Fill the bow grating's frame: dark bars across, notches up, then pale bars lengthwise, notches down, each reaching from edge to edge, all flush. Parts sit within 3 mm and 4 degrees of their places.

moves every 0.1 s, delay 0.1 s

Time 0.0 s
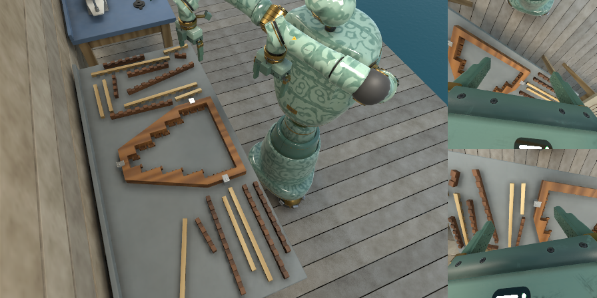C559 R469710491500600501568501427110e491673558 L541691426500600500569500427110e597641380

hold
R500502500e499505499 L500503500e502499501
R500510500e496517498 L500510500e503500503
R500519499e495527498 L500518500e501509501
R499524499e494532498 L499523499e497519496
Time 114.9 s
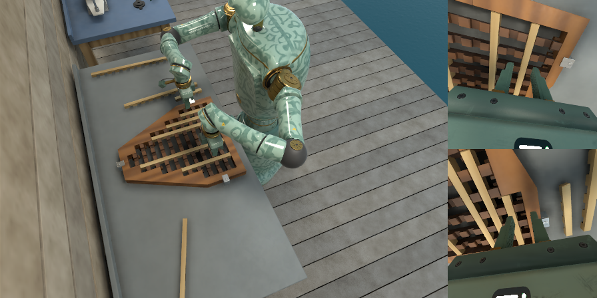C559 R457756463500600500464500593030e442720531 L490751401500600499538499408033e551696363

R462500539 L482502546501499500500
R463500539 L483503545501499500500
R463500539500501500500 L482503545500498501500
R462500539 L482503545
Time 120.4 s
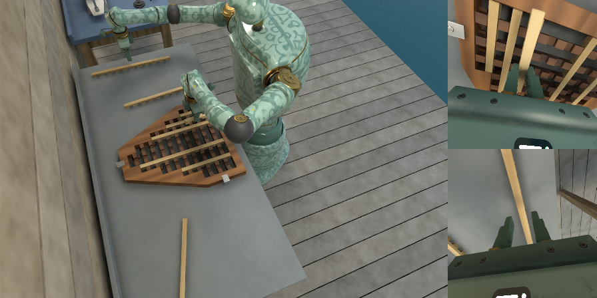C559 R385756536500600501468499595033e442722574 L475754434497600500541501409015e519690376

R500500499 L518500451499501500500
L518500451499502500500
L518501451
R500499499 L519501451499501500500
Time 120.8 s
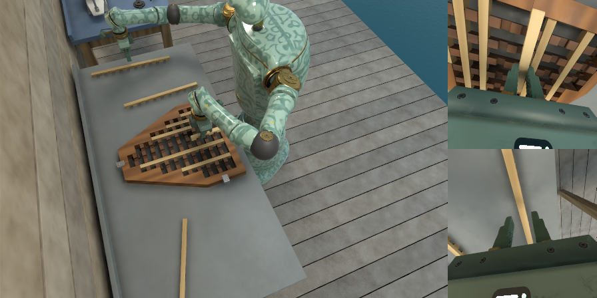C559 R385756535500600501467499595033e442722574 L482754412497600500539501408015e539695365

R500500499 L519501452499501501500
R500501500 L518501452499502501500
R500504500 L516504456
R500507500 L514508463
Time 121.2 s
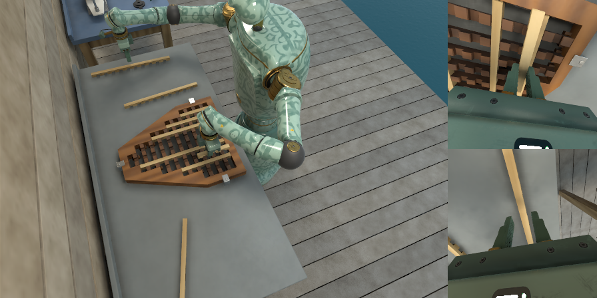C559 R385757535500600501467499595033e442723573 L490755392495600499537501407015e558700362

R500509500 L510511474
R500509500 L506511484499501500500
R500506500 L503506493
L501501498
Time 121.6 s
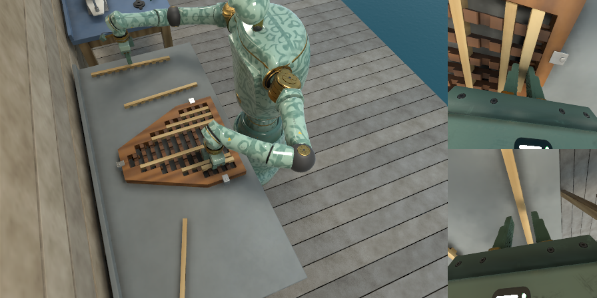C559 R385761535500600501467499595033e443725573 L493759384495600499536500407015e564703362

hold
hold
R501501501 L501502500500500501500
R501503501 L501504501
R501506501 L501505501499500501500
